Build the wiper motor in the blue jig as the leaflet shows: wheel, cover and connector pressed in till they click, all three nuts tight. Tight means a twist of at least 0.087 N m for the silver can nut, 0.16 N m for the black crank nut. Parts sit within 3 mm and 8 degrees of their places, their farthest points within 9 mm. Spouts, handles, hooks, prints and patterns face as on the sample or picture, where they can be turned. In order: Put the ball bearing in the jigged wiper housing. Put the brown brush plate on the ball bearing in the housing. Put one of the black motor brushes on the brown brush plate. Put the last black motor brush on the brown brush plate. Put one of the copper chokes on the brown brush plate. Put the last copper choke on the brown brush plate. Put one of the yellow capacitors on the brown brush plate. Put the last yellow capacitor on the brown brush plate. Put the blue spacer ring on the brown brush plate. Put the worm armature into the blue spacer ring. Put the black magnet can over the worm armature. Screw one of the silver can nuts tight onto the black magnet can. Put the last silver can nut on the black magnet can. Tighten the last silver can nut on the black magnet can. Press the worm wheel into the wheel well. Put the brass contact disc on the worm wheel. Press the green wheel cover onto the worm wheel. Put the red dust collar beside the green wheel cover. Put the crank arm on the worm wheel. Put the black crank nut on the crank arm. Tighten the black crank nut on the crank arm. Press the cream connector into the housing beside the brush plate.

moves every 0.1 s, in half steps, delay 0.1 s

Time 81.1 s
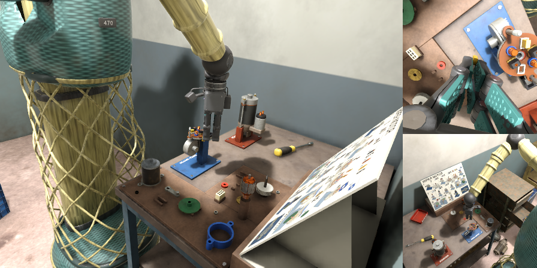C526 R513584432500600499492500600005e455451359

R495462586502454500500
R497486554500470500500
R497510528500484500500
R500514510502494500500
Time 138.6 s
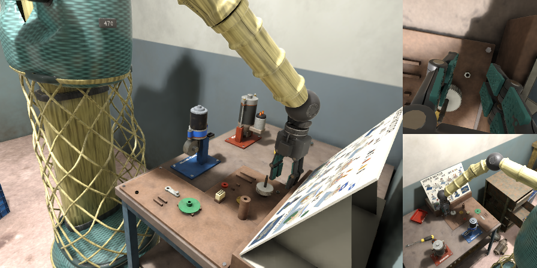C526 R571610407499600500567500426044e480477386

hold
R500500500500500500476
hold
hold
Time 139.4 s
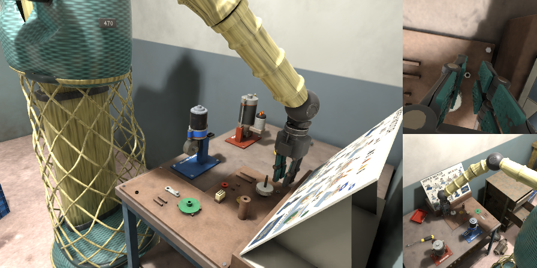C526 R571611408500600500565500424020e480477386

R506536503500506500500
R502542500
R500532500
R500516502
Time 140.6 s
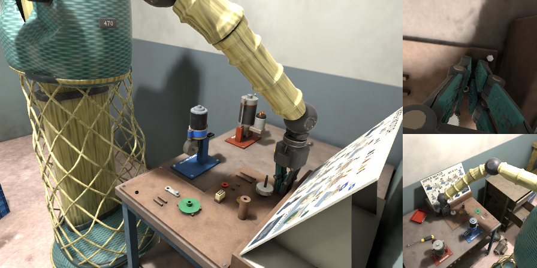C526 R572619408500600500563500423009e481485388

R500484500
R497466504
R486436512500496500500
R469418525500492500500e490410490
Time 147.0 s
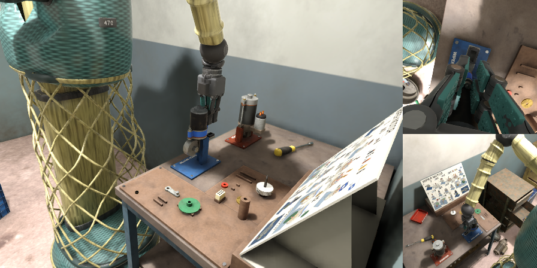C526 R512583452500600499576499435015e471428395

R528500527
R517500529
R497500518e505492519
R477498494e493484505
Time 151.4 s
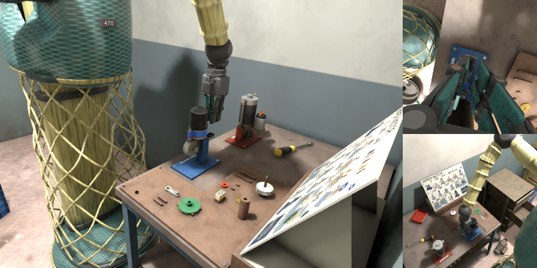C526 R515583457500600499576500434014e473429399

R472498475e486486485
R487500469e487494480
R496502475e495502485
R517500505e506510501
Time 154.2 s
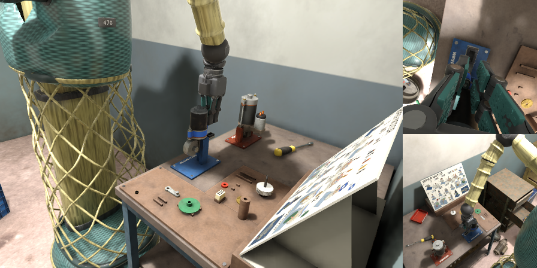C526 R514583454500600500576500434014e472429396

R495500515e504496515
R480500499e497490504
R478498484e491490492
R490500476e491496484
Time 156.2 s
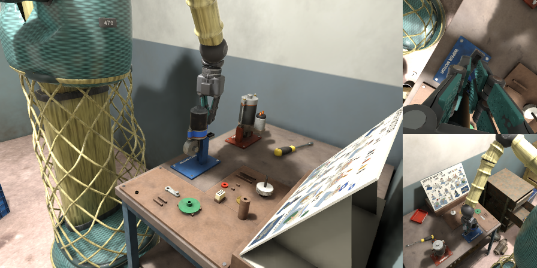C526 R512583454500600499592500461010e471430394

R501498506502504500500
R506498503502522500500
R508498501500542500500
R510498500500552498500
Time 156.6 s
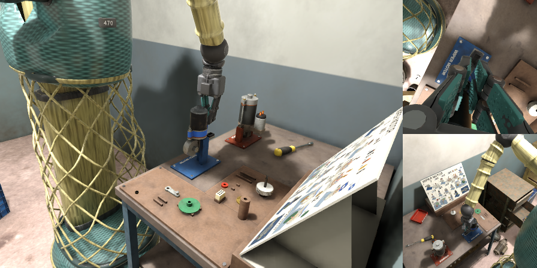C526 R513583454499600499583500444009e471430395

R509498497500552498500
R506498499500534500500
R504498503500514500500
hold
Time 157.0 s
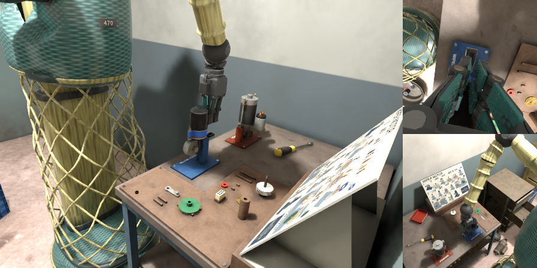C526 R513583453499600499571500429009e472428397

hold
R502498502
R500500502500502498510
R500500502500502500507
R500500502500502500500
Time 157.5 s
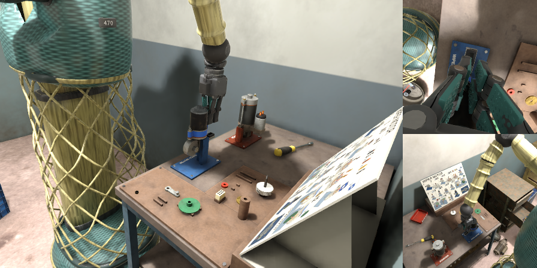C526 R513583454500600499570500429017e472428397

hold
R500496500
R500484500
R500466498e483476493
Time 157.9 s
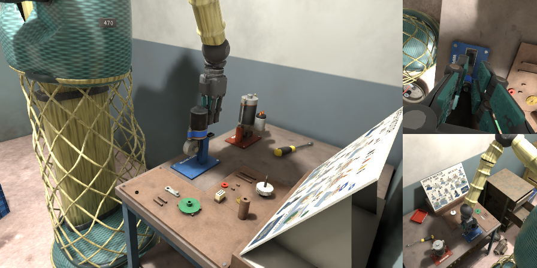C526 R513582454500600499570500428017e471427397

R505438493e469462480
R513416482500500500528e456458464
R532422457e453474443
R551444428500498500500e459500432
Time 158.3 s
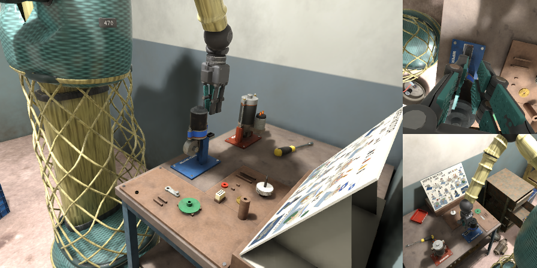C526 R516568451500600499570499428030e463419390

R569478406e474528430
R577506398502498502500e487546437
R579518396500496500500
R577520396
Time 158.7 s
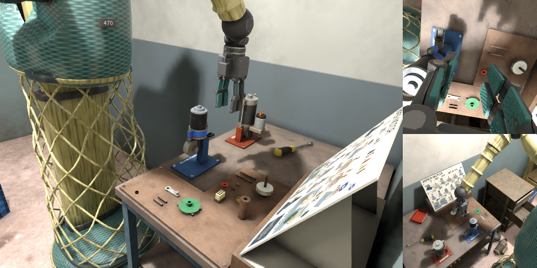C526 R530565431499600500571501429045e459428376

R577522398498498500500
R574526399
R568542412500498498500e512564478
R555560428
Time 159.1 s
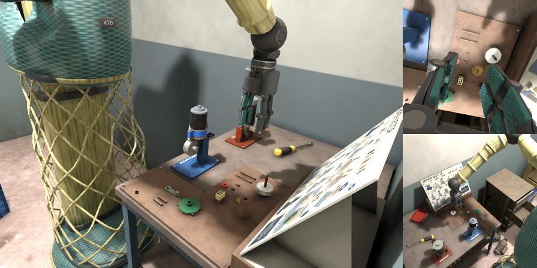C526 R546570409499600500572501431045e459442368

R539576452498498498500
R523586472
R510590488
R502586498
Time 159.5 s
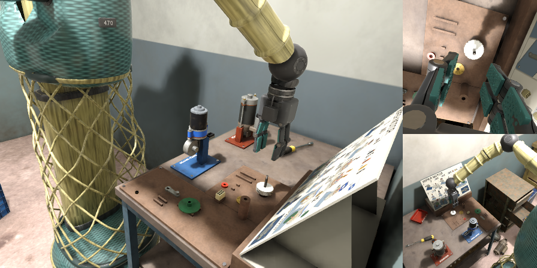C526 R553587399499600500573501431045e464457367

R499568504
R500544502
R500522500
R500506500
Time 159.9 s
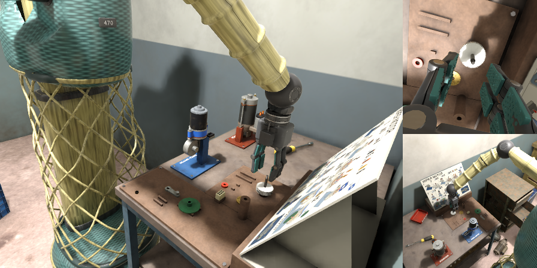C526 R553599399500600500573500431045e466465368

hold
hold
R500500502
Re492516486
Re481540468
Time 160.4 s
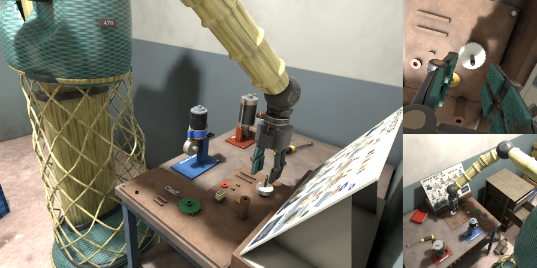C526 R553600399500600500573500432045e466466367

Re473554459
Re472558461
Re472562463
Re470566464
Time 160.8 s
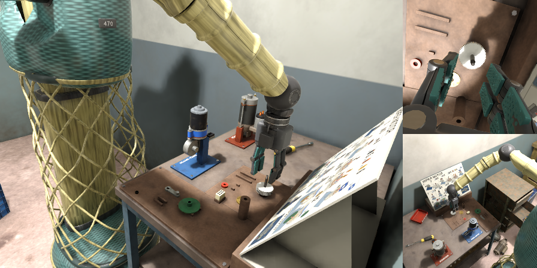C526 R553600399500600500573500432045e460478358

hold
Re474574475
Re466588472
Re467588478
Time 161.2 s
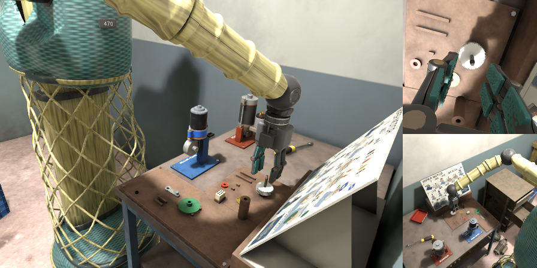C526 R553599399500600500573500432045e454493353

Re474574487
Re475578492
Re482564497
R498500500
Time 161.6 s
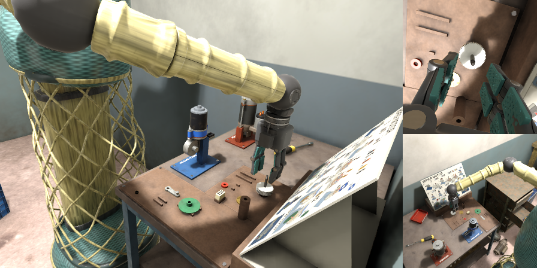C526 R553600399500600500573500431045e448508351

hold
R500500502
hold
hold
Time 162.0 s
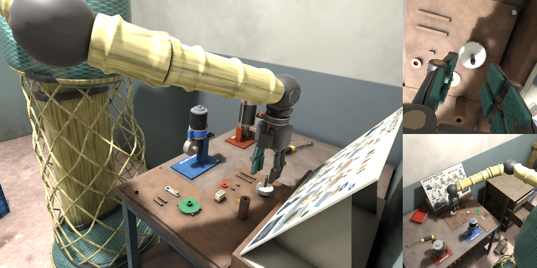C526 R553599399500600500573500431045e448509351

R500514500500500502475
R502530500
R502544502
R502546500e500530510
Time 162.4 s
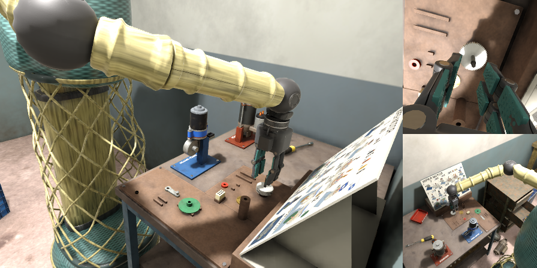C526 R553604399499600500573500431019e449512352

R500534500
R498518500
R500506500
R500502500
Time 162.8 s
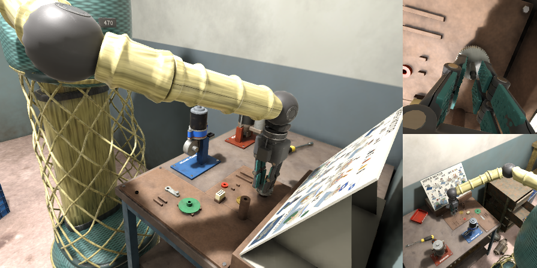C526 R553610399499600500573500431020e449515353

hold
R500500500500500500481
hold
hold
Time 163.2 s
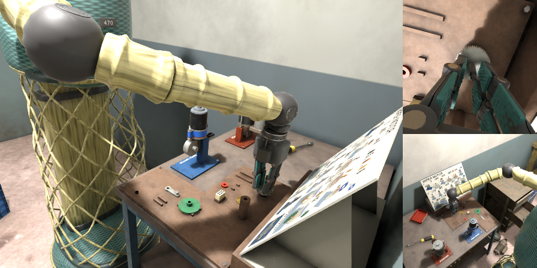C526 R553610399499600500573500431009e449515353

hold
hold
hold
R500482500
R496464501498502498500
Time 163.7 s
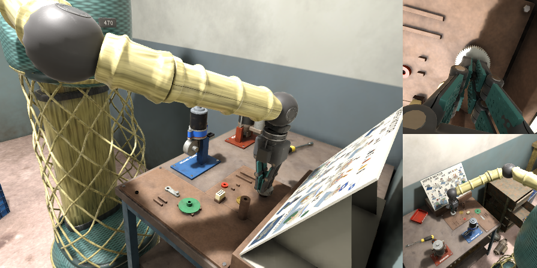C526 R553610399499600500573500431007e449514353

R478452500495508491500
R454450496493516483500
R424458493487526469500e419474431
R398468492483534460500e401486428
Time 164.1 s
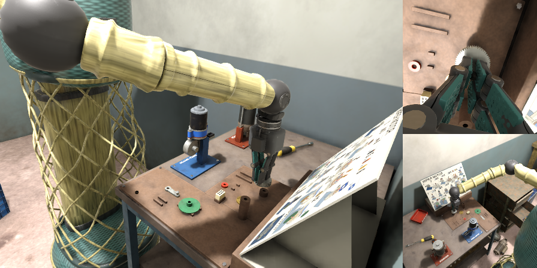C526 R544599398513599492563486424007e438508343

R381476496480540454500e394502435
R378476499480542452500e397518448
R379486509483542448500e405544463
R383492520485540445500e414568479
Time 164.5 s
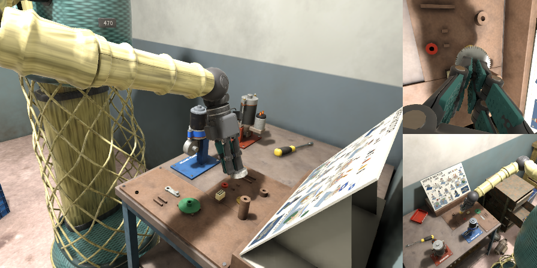C526 R522595398538589473533460415007e416511331

R389502533488536441500e440574498
R396512547490532439500
R405520559492528440500
R411526568494526440500
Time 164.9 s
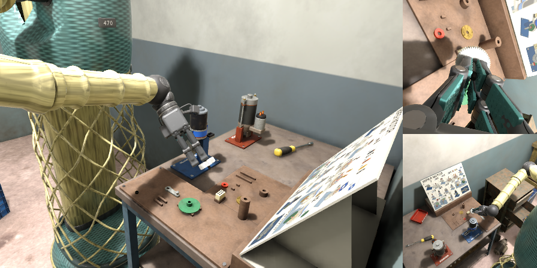C526 R498595407563564455491449415007e404530333

R414530572496524438500
R417536581497522437500
R421536590497522435500
R448532588502518441500
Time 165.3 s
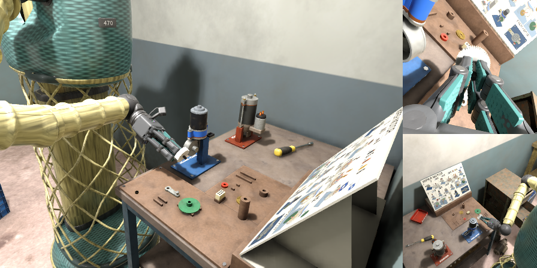C526 R480600423576530442455460420007e402557347

R480528582506514452500e492612590
R499526575509512459500e465612593
R520522572512508464500e451608595
R547518571516504468500e451596597
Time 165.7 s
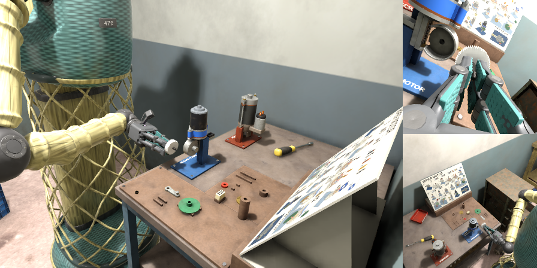C526 R478606441576505435436487424007e397580367

R555516548512500478500e456572576
R546510518506498487500e464542544
R526506501503498494500e477518518
R511504498e491506507
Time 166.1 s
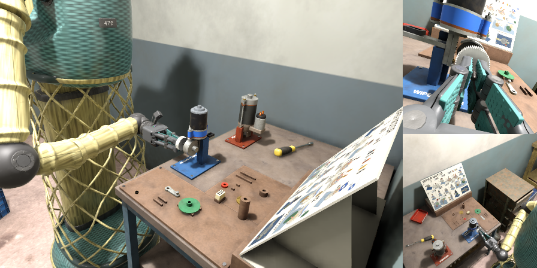C526 R486607447575500434434500425007e390591378

hold
hold
hold
hold
